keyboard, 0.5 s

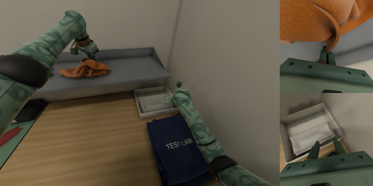R 217 442 447, 14 73 66, 99 -14 -6, 44. L -291 218 574, -7 91 40, -90 -23 36, 3. Base. Head 0 40. Camera 608, 0 64 76, 100 0 0

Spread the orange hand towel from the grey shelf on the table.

R> a1 L> d2 r49 s11 i6 q4 l9 x3
